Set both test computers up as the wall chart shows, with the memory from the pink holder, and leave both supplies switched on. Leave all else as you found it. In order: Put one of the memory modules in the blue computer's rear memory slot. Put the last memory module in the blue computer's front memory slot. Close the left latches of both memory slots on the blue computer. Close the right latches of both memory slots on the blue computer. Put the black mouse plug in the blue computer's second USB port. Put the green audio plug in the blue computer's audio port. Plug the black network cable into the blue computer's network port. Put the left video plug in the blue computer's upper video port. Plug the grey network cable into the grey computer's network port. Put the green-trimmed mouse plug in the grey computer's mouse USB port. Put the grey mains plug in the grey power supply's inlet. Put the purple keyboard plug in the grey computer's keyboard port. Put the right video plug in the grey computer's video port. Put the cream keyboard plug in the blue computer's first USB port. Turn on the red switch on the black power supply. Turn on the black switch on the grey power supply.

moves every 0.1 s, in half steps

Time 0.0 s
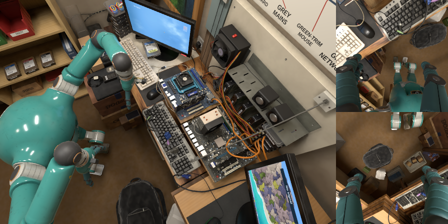C566 R437692275500600500511500599126t500425646i512574647m488574647e405662214 L465693362501600500490500401126t500575645i512426647m488426647e427663420

hold
R500496500 L500496500
R499486501e514504501 L500486500e510504499
R497476500e521502503 L497474500e514500498
R500468500e518492503 L499466501e511490498
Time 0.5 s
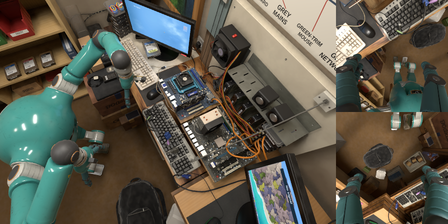C566 R436688275500600500511500599126t500425646i512574647m488574647e407663214 L464689362501600500490500401126t500575645i512426647m488426647e429663420

R500456500e514482507 L499458501e510480494
R500448500499500499500e508472509 L499450499e508474491
R500454500e501466507 L500454500e502468493
R499460501e494462502 L500460500e497464497
R500460500e493460501 L500460500500500497500e496462498
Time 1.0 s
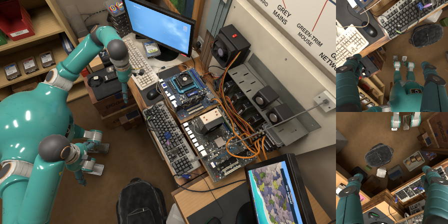C566 R436676275501600500511500599126t500425646i512574647m488574647e409654216 L464677362501600500490500401126t500575645i512426647m488426647e430655418

R500458500e493458501 L500458500e493458498
R500458500e493458501 L500458500500500500500e493456498
R500460500e493458501 L500458500e495456497
R500454500e491456502 L500454500e493454495
R500456500e494458502 L500458500e495458497
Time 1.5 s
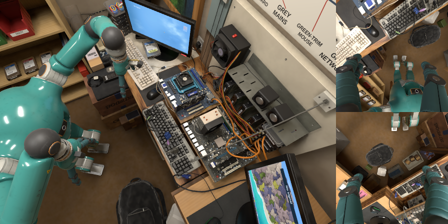C566 R436663275501600500511500599126t500425646i512574647m488574647e407642217 L464663362502600500490500401126t500575645i512426647m488426647e428643417

R500458500e494460502 L500458500e495460497
R500460500501500499500e493460501 L500460500e493458498
R499460501e493460501 L500460500e495460497
R499458501e493458504 L500458500e495460497
R500460500e494460502 L500460500e495462497
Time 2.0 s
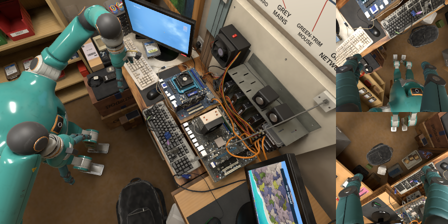C566 R436651275501600501511499599126t500425646i512574647m488574647e405631218 L464652362502600500490500401126t500575645i512426647m488426647e427632416

R501462499e494460502 L500462500e495460497
R501464499e491458502 L500464500e493460498
R503472500e490462501 L503474500e492464499
R503484500499500501500e493474501 L504486499e494474500
R503498500500500503500 L504498499
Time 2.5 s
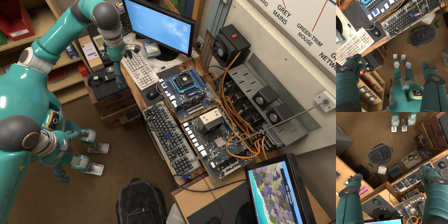C566 R436644275501600500511500599126t500425646i512574647m488574647e403621218 L464645362502600500490500401126t500575645i512426647m488426647e425622415

R503504500 L503504500500500503500
hold
hold
hold
hold
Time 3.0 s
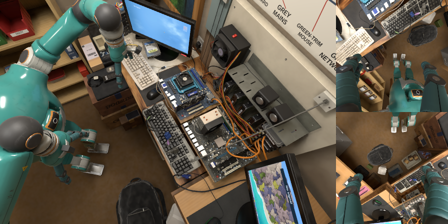C566 R437644275500600500511500599126t500425646i512574647m488574647e403621218 L465646362500600500490500401126t500575645i512426647m488426647e425622415

hold
hold
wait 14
L496502498499502501500
L493506495496502504500
L491512492494504508500
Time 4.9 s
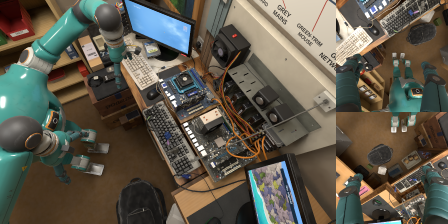C566 R437644275500600500511500599126t500425646i512574647m488574647e403621218 L464646361498600498489498401126t500575645i512426647m488426647e425623416

L486516491492506509500
L481518487491506514500
L477518486486506518500
L474520483483508520500
L467522481482510522500
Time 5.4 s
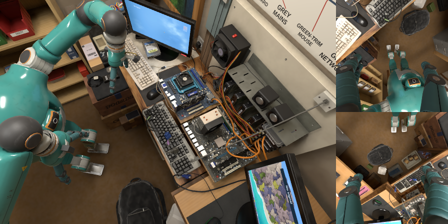C566 R437644275500600500511500599126t500425646i512574647m488574647e403621218 L458651357484598488484486402126t500575645i512426647m488426647e426627418

L463520479480510526500
L459518480477508528500e500522518
L455514479474508531500e499522520
L452508479472508532500
L450506480471508536500
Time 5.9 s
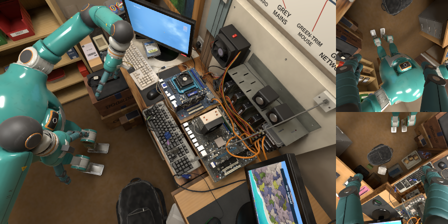C566 R437644275500600500511500599126t500425646i512574647m488574647e403621218 L445655351457585470483460410126t500575645i512426647m488426647e427634423

L449494481468506539500
L449486484468504542500
L449476484465502545500
L454466484463500546500
L463454488463496549500
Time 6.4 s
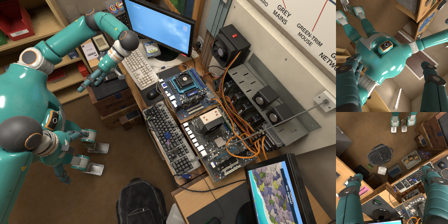C566 R437644275500600500511500599126t500425646i512574647m488574647e403621218 L430648346426543448506428431126t500575645i512426647m488426647e426644429

L471444485460492551500e485532529
L484434485460486551500
L501424480461478556500
L520414474462468557500
L539422468471462555500
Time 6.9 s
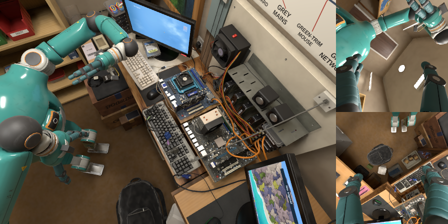C566 R437644275500600500511499599126t500425646i512574647m488574647e403621218 L428629340430488430551423462126t500575645i512426647m488426647e421652436

L553432466480460550500
L560444465487460546500
L563458468493460543500
L564472470497460542500
L565484474503460543500
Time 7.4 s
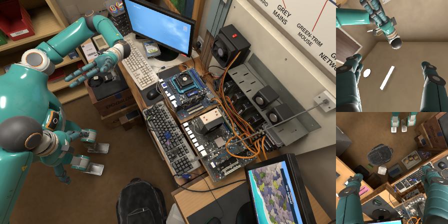C566 R437644275500600500511500599126t500425646i512574647m488574647e403621218 L447613330478457413589455499126t500575645i512426647m488426647e418654440

L567498479506462543500
L565510486510464542500
L562524488513464542500
L557536492516466542500
L550548499519468542500
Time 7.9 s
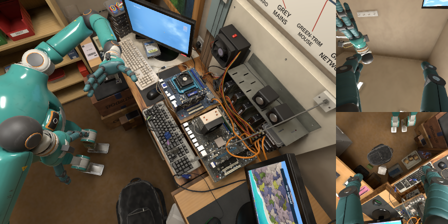C566 R437644275500600500511500599126t500425646i512574647m488574647e403621218 L464618326519465408596488525126t500575645i512426647m488426647e415655443

L542558503521468542500
L532570506523472541500
L523576511524474540500e490504509
L515580516527476540500e491500505
L503584519529478539500e490498509
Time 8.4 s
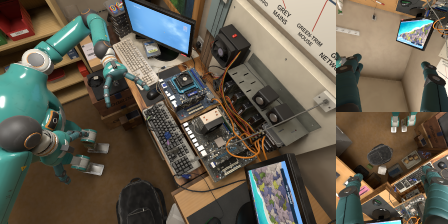C566 R437644275500600500511500599126t500425646i512574647m488574647e403621218 L473640329552504415584517552126t500575645i512426647m488426647e412656445

L494588524530480537500e491500508
L485586529532482533500e493500504
L478584533533482532500e493500507
L472580535532484530500e494496502
L468576539531488529500e493500504
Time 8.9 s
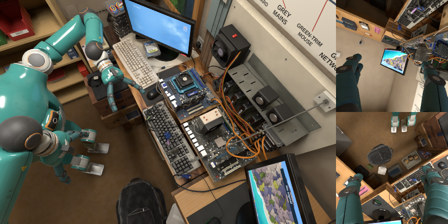C566 R437644275500600500511500599126t500425646i512574647m488574647e403621218 L469662337558541430569522569126t500575645i512426647m488426647e410656447

L465570542531488529500e494502505
L461562543531490526500e494500505
L459556541531492523500e497498503
L461552543530492522500e497498503
L462544542527494519500e496498504
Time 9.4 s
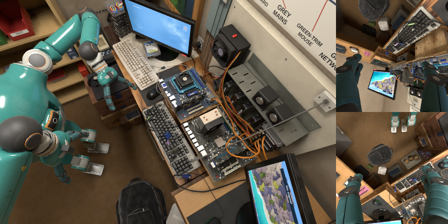C566 R437644275500600500511500599126t500425646i512574647m488574647e403621218 L457681351550573453556513582126t500575645i512426647m488426647e408656448

L464538540526494517500e497500505
L465532536522496516500e499504501
L468526533519496513500e497500500
L473522529518498511500e499498499
L476518527516498510500
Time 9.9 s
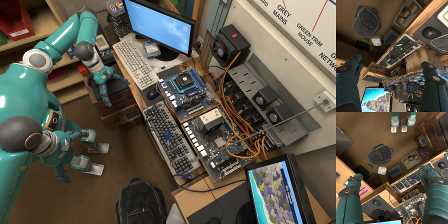C566 R437644275500600500511500599126t500425646i512574647m488574647e403621218 L448690361542586470552504585126t500575645i512426647m488426647e407656449

L482512522512498508500
L486510518509498508500e501502499
L489506512507498505500e504506496
L494504505504500502500
hold
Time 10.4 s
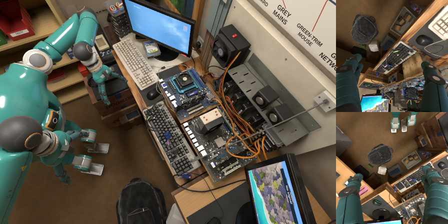C566 R437644275500600500511500599126t500425646i512574647m488574647e403621218 L445692364539589477551500586126t500575645i512426647m488426647e406656449

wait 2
B500500501
B504497510
B511493525
B519489542
B525485555
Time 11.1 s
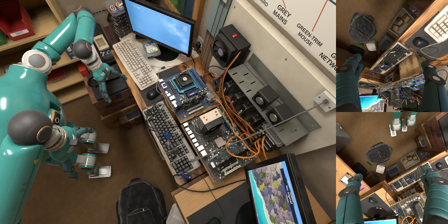C566 R443644279500600500504500600126t500425646i512574647m488574647e415621220 L445691369540589480545500589126t500575645i512426647m488426647e402656451

B528483562
B528483564
B526485560
B522488550
B516491536
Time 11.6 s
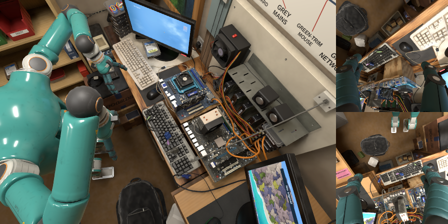C566 R466644295500600500481500598126t500425646i512574647m488574647e450621231 L448692383544589489524500597126t500575645i512426647m488426647e386656453

B508495518
L496498501 B506500504
B516505499
B531509499
B542511499
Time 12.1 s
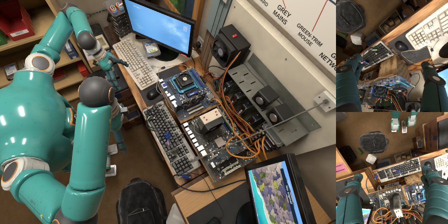C566 R473644300501600501478499598126t500425646i512574647m488574647e461620236 L452691388544589491521500598126t500575645i512426647m488426647e389656456

B545512499
B537510500
B521505500
hold
hold
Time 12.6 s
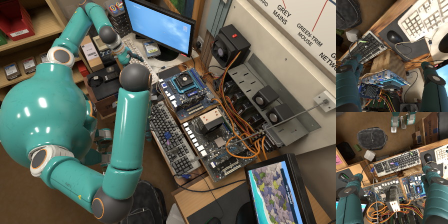C566 R490644309500600500479500598126t500425646i512574647m488574647e476621244 L469692396543590490521500598126t500575645i512426647m488426647e405656464

hold
hold
hold
hold
hold
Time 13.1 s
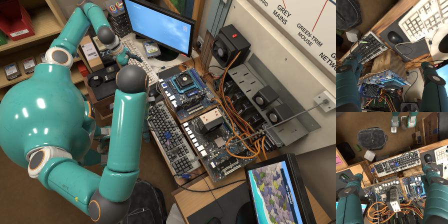C566 R489644308500600500479500598126t500425646i512574647m488574647e475621243 L468692395544589491521500598126t500575645i512426647m488426647e404656463

Rt500503500i500497500m500497500 L499498499t500497500i500503500m500503500
Rt500512500i500489500m500489500e493492495 L500498500t500488500i500512500m500512500
Ri500488500m500488500 L501496499t500488500i500512500m500512500
R499500499t500510499i500489499m500489499 L500494497t500490500i500511500m500511500
R498508491501502501500t500507499i500490499m500490499 L499496496t500493500i500511500m500511500
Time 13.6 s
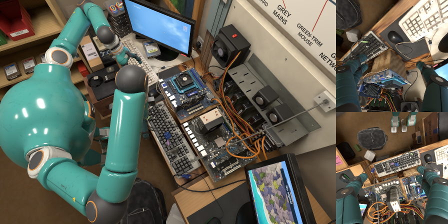C566 R489644308500600500479500598109t500436646i512562647m488562647e474620243 L468691395544589491521500598109t500564646i512438647m488438647e404655463

R495514483505506503500t500506500i500489500m500489500 L500496497t500494500i500511500m500511500
R492526467511512506500t500506500i500488500m500488500 Lt500494500i500511500m500511500
R487536452512516508500t500506500i500487500m500487500 Lt500494500i500511499m500511499
R490548440515520508500t500508500i500488500m500488500 Lt500493499i500511494m500511494
R496554435516524510500t500508500i500488500m500488500 Lt500492499i500512489m500512489
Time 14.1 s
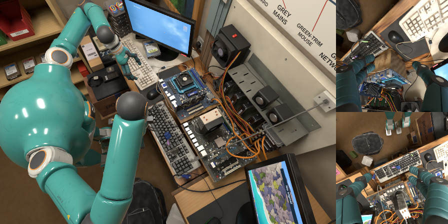C566 R486653298495599511491489599079t500447645i512543646m488543646e469626227 L468690395544589490521500598079t500553646i512457645m488457645e405655463

R501558432516524510500t500509500i500488500m500488500 Lt500491498i500513485m500513485
R506558434514524509500t500509500i500488500m500488500 Lt500491495i500511489m500511489
R511558434511524506500t500509500i500488500m500488500 Lt500491492i500510494m500510494
R517558434510524505500t500510500i500488500m500488500 Lt500490488i500508498m500508498
R520558435507524505500t500512500i500488500m500488500 Lt500489489
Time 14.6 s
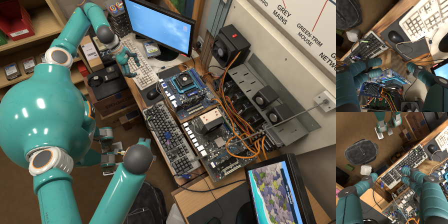C566 R488669280493597525515477596048t500461646i512526647m488526647e453635206 L468690395544589490521500598047t500538637i512474631m488474631e405655463

R521558433505524503500t500512500i500489500m500489500 Lt500490492i500503500m500503500
R522558435505522503500t500512500i500495500m500495500 Lt500493496
R522556435503522503500t500512500i500496500m500496500 Lt500494499
R525556435501522501500t500512500 Lt500504503i500502499m500502499
R525556435500522500500t500509497i500491497m500491497 Lt500497500i500501500m500501500
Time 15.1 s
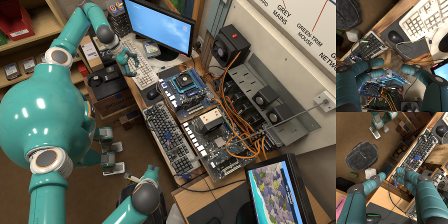C566 R494685262496595530536474589019t500479646i512516647m488516647e438638198 L468690395544589491521500598033t500527630i512477630m488477630e405655463

R525556435500520500500t500503500i500499500m500499500 Li500500501m500500501
R525554435499520501500t500508497i500495498m500495498 Li500499501m500499501
R524554433497520500500t500518493i500488495m500488495 Lt500498500
R525552432496520498500t500501500i500500501m500499500
R525552432494520500500t500494503i500506502m500506502
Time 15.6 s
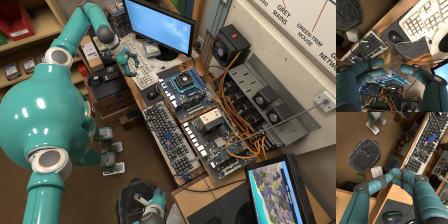C566 R501700243501596529553475581000t500494641i512506643m488506643e432638196 L468690395544589491521500598030t500524630i512477631m488477631e405655463

R527552434494518500500
R527550434493518498500 L500500500
R525548432492518499500m500502501
R524548431492518499500
R524548431490518498500
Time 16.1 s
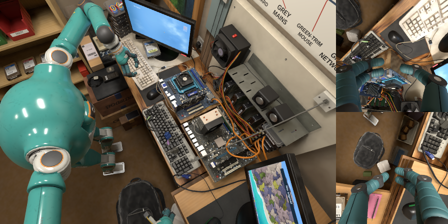C566 R508714224506597522566480572013t500485645i512514646m488514646e434639196 L468690395544589491521500598030t500524630i512477631m488477631e405655463

R526546429489518499500
R526542429489516499500
R524542428487516498500
R524540425486518499500
R527538425483516499500
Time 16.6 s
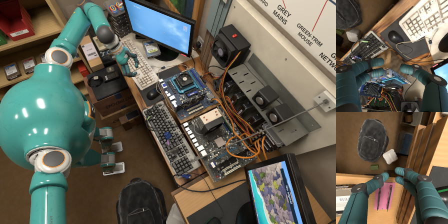C566 R515726203509599510578487562013t500485645i512514646m488514647e440643197 L468690395544589491521500598030t500524630i512477631m488477631e405655463

R529536427483516499500
R530532425483516499500e536518514
R534528427480516499500
R535520437480514499500
R528520444483512502500
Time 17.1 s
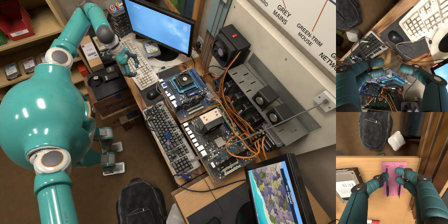C566 R524734183509599492586496551013t500485645i512514646m488514647e450649201 L468690395544589491521500598030t500524630i512477631m488477631e405656463

R520514459487508501500
R513508475492504499500
R505502488
hold
hold
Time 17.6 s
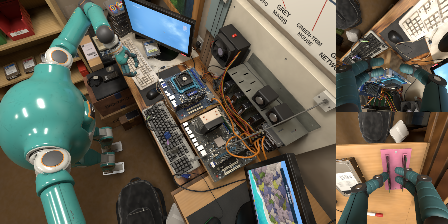C566 R527736176508599485588500548013t500485645i512514646m488514647e454652203 L468690395544589491521500598030t500524630i512477631m488477631e405656463

hold
R499506499
R499512496499502501500
R496520493497502503500
R493524493
R493528493499500501500
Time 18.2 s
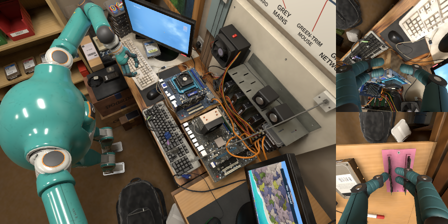C566 R526740175507598484588502547013t500485645i512514646m488514647e455654203 L468690395544589491521500598030t500524630i512477631m488477631e405656463

R496528496
R499520499
R500512500t500503500i500497500m500496500
R500506500t500504500i500496500m500495500
Rt500504500i500496500m500495500
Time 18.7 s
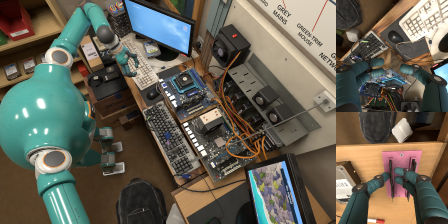C566 R525745174506598483588502547008t500487645i512513646m488512647e456656204 L468690395544589491521500598030t500524630i512477631m488477631e405656463

Rt500504500i500496500m500495500
Rt500504500i500496500m500495500
Rt500504500i500496500m500495500
Rt500499500i500496500m500500499
Rt500504498i500498499m500496498
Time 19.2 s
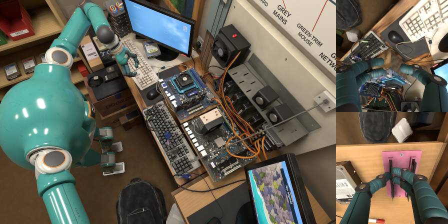C566 R525745174507598483588502547001t500490646i512508647m488508647e456656203 L468690395544589491521500598030t500524630i512477631m488477631e405656463

R500500500500502500500t500512494i500493496m500490495
Rt500520490i500488494m500485493
Rt500521489i500485493m500483492
hold
Rt500519490
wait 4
